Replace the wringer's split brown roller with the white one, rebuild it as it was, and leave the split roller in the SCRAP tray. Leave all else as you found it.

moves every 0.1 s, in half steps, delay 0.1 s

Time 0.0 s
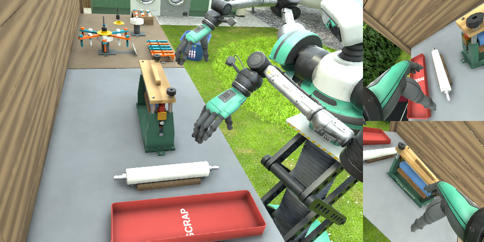C534 R523606518501600500411500455096t515488623i521606624m504606625r487607622l472604602e618555572 L534619419500600500590500544096t515512623i521394624m504394625r487393622l472396602e606588361

hold
R500498500t500506501i500494501m500494500r500494500l500496502 L500486500
R500494500t500511501i500489501m500488500r500488500l500491504 L500468500
R500490500t500511501i500488501m500488500r500488500 L500440500
R502488500t500512500i500488500m500488500r500488500 L502414500m500501500r500501500
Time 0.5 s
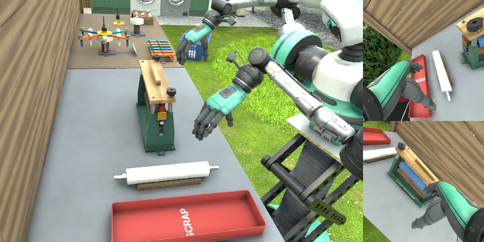C534 R523606518501600500411501455087t515496624i521597626m504598625r488598622l472598605e618555572 L534615419500600500590500544096t515512623i521394624m504394625r487393622l472396602e606587361

R502484500t500512500i500489500m500488500r500488500l501495503 L503402496500504500500t500494501i500506501m500506500r500506500l500504502
R500482500t500512500i500489500m500488500r500488500l501491503 L504406485500512500500t500489501i500511501m500512500r500512500l500509504
R500480500t500513500i500489500m500488500r500488500l501487503 L506430469500530500500t500489501i500512501m500512500r500512500l500508504e525472475
R500478500t500506500i500498500m500499500r500495500l500490501 L506460453500550500500t500487500i500512500m500512500r500512500
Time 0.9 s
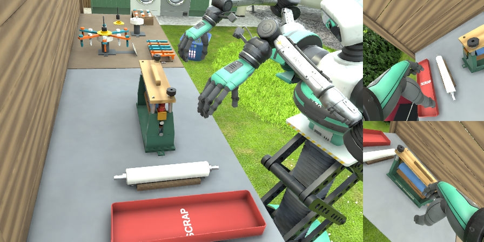C534 R523603518500600500411500455059t515510624i521583626m504584625r488584622l473590609e618555572 L535596417501600500592500539086t515504624i521403626m504402625r488402622l472402605e605579363

R502474498t501521497i500490499m500496499r500496500l500492500 L511484440500564500500t500488500i500512500m500512500r500512500l501505503
R502472498t500501500i500497500m500496500r500497500l500498500 L512496434500568500500t500488500i500511500m500512500r500512500l501510503
R500470500t500506499i500495499m500496499l500497500 L510496432500570502500t500487500i500511500m500512500r500512500
R500470500t501518496i500488498m500491499 L510496434500570500500t500494500i500502500m500501500r500505500l500510501
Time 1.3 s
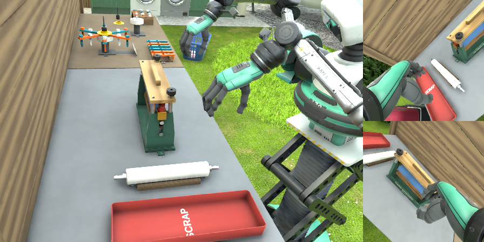C534 R523597518500600500411500455039t515522624i521575625m504578625r488578622l473581609e618555572 L537593405500600500600500495058t515490624i521417626m504417625r488416622l473412609e615582352

R500472500t500497500i500501500m500499500 L510496434500570500500t501479497i500510499m500504499r500504500l499506499
R500472500 L512498434500570500500t500499500i500503500m500503500r500502500l499499498
R500472500 L512498434500570500500t500493499i500506499l499501499
R500476500 L510498434500570500500t499507501i500499500l500502500
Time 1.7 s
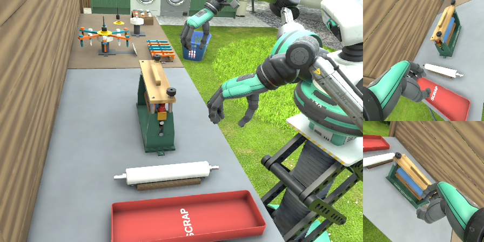C534 R523591518500600500411500455039t515521624i521575625m504576625r488577622l473579609e617555572 L539592391500600500585500448039t516477624i521425625m504422625r488422622l472418609e622588346

R500478500 L510496434500570500500m500501500r500501500
R500482502 L510496434500570500500
R500484500 L510496438500568500500
R500486500 L511498440498566500500
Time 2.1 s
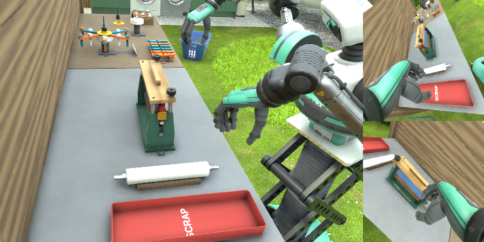C534 R523587518500600500411500455043t515518624i521576625m504576625r488577622l473579609e616555572 L541591378500600501550501413043t515482624i521424625m504423625r488423622l473421609e621589348

R500488500 L510496450498556500500e475468523
R500492502 L507498463498542500500e484462516
R500494502 L503498477498524500500e491470509
Re501494496 L501498490500510500500
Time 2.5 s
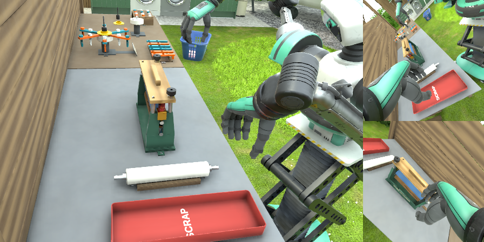C534 R523585518501600500411500455043t515518624i521576625m504576625r488577622l473579609e616554571 L543591368500600501516501401044t515482624i521424625m504423625r488423622l473421609e616583352

hold
hold
hold
hold
R500502500498502498500
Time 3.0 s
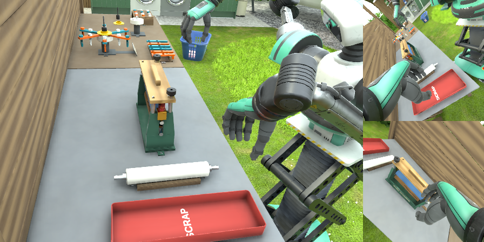C534 R523585518501600500411500455043t515518624i521576625m504576625r488577622l473579609e616554571 L543591368500600501514501401044t515482624i521424625m504423625r488423622l473421609e615581352

R498504498494504497500e493514507
R496508499487504494500
R494512497483506490500e480532517
R491514495478508487500e474538519
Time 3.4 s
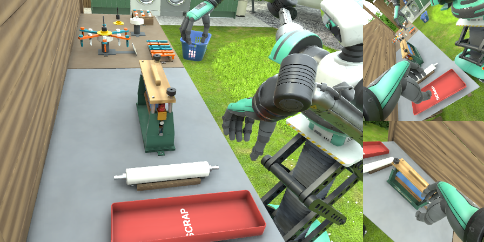C534 R522586518504600494410501457043t515518624i521576625m504576625r488577622l473579609e615556572 L543591368500600501514501401044t515482624i521424625m504423625r488423622l473421609e615581352

R491518489476510483500e466544520
R488522483471512481500e460550517
R485524476471512477500e452556516
R484528468470510471500e441556509
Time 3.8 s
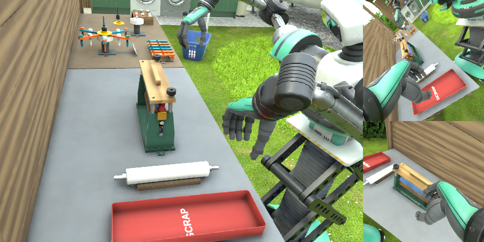C534 R521590514515596475407505463043t515518624i521576625m504576625r488577622l473579609e608565576 L543591368500600501514501401044t515482624i521424625m504423625r488423622l473421609e615581352

R483528458470508467500e430558503
R483530446472506465500e423560495
R483526432477504463500e414558487
R486524419481502460500e406550475
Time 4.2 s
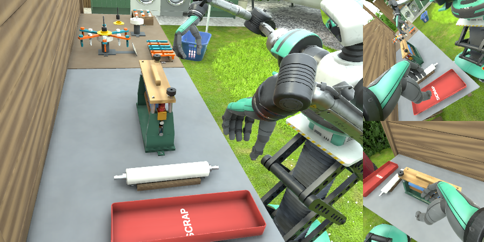C534 R518596504535582455408521466043t515518624i521576625m504576625r488577622l473579609e594577577 L543591368500600501514501401044t515482624i521424625m504423625r488423622l473421609e615581352

R488522407487500459500e405540465
R493518398495500458500e402530454
R501514391503498459500e400520442
R506506386509498461500e403504431
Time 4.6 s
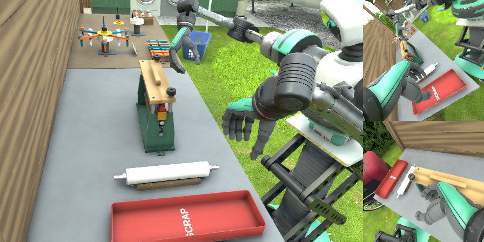C534 R517599484558565450418545464043t515518624i521576625m504576625r488577622l473579609e575586569 L543591368500600501514501401044t515482624i521424625m504423625r488423622l473421609e615581352

R514502383518498466500e408484421 L502500500
R520500385529498470500e414472410
R525496390535500477500e423462403
R527492396542506485500e439444401
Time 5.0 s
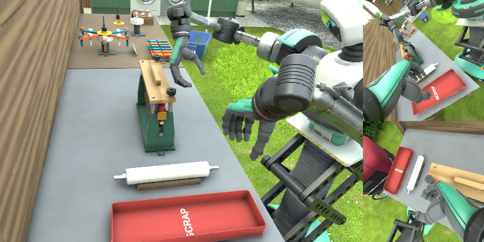C534 R521600460573556461432568472043t515518624i521576625m504576625r488577622l473579609e556584553 L543591368500600501514501401044t515482624i521424625m504423625r488423622l473421609e615581352

R529492408547510492500e451436399
R526490418550514500500e469428397
R518496431551522506500e481426398
R501500443552532512500e494428400
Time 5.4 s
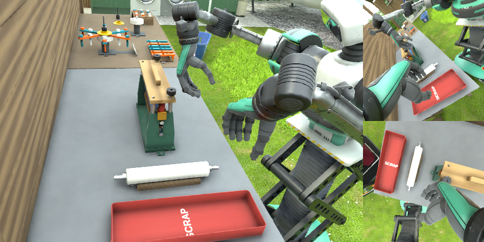C534 R527599442573564476434575503043t515518624i521576625m504576625r488577622l473579609e546572531 L543591368500600501514501401044t515482624i521424625m504423625r488423622l473421609e615581352

R483506458552540516500e502438401
R468510470551548520500e508446400
R459506479547550524500e515454407
R458496487542550529500e522456417
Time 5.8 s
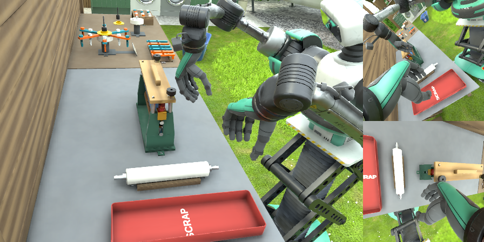C534 R522600434557580483434557549043t515518624i521576625m504576625r488577622l473579609e546558511 L543591368500600501514501401044t515482624i521424625m504423625r488423622l473421609e615581352

R461486493536548534500e527460424
R463474496531544536500e528466432
R468470498527540537500e529472440
R474464499523536535500e528476446
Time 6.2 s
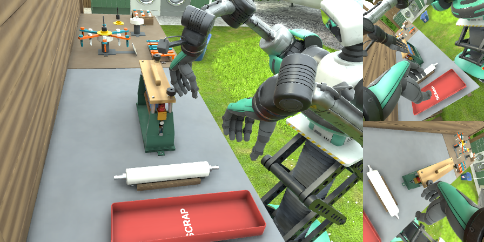C534 R513598433531595490446526580043t515518624i521576625m504576625r488577622l473579609e551550495 L543591368500600501514501401044t515482624i521424625m504423625r488423622l473421609e615581352

R480464500518532532500e527480454
R484466500513526527500e524486463
R488472499511520523500e519490471
R492478499508514517500e518492480
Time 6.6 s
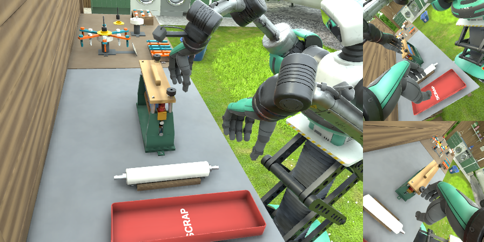C534 R508591433508600498461506592043t515518624i521576625m504576625r488577622l473579609e557546485 L543591368500600501514501401044t515482624i521424625m504423625r488423622l473421609e615581352

R496484500505508511500e510494487
hold
hold
hold
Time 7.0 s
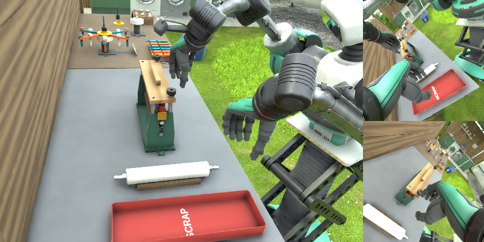C534 R507588433501600501465500594043t515518624i521576625m504576625r488577622l473579609e559545482 L543591368500600501514501401044t515482624i521424625m504423625r488423622l473421609e615581352

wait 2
B500497498
B500488493
B499476486
B498464480
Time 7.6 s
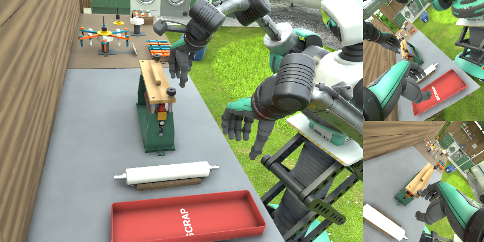C534 R507588434501600501466500594043t515518624i521576625m504576625r488577622l473579609e559545484 L542591369500600502513501401044t515482624i521424625m504423625r488423622l473421609e614581354

B497454474
B497446469
B497441465
B497438464
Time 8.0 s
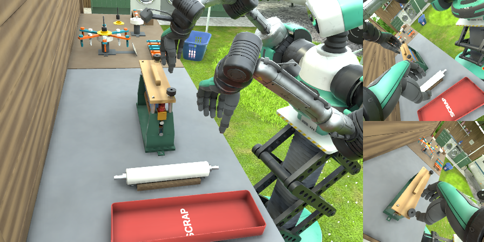C534 R497588462501600501473500596043t515518624i521576625m504576625r488577622l473579609e553545507 L528591394500600501506501400044t515482624i521424625m504423625r488423622l473421609e599581373

B496438464
B496441465
B496446468
B497453472
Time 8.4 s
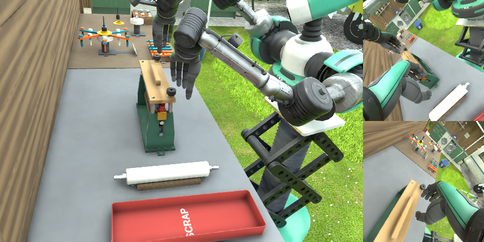C534 R488588502502600500483500599043t515518624i521576625m504576625r488577622l473579609e549545540 L512591431501600501496501400044t515482624i521424625m504423625r488423622l473421609e580581403

B498462478
B499473484
B500485491
hold
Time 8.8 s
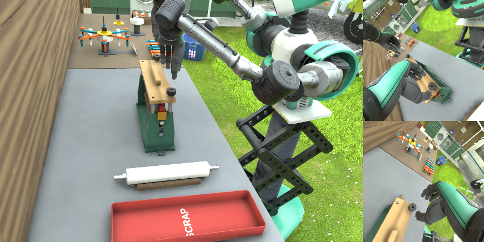C534 R485588528502600499489501599043t515518624i521576625m504576625r488577622l473579609e548545562 L504591456501600500489500401044t515482624i521424625m504423625r488423622l473421609e570581423

hold
hold
hold
hold
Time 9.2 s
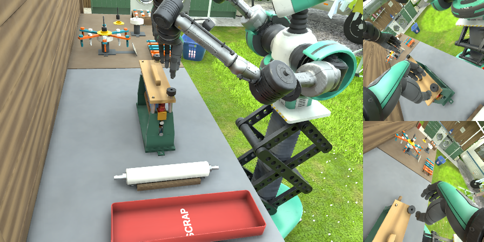C534 R485588529501600500490500599043t515518624i521576625m504576625r488577622l473579609e548545563 L503591456501600501489501401044t515482624i521424625m504423625r488423622l473421609e569581424

hold
hold
hold
E502501
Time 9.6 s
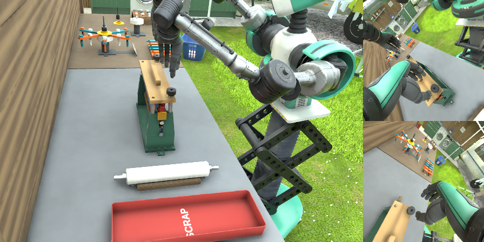C534 R485588530501600500490500600043t515518624i521576625m504576625r488577622l473579609e548545564 L503591457501600501489501401044t515482624i521424625m504423625r488423622l473421609e569581424

E519510
E548526
E581544
E603556
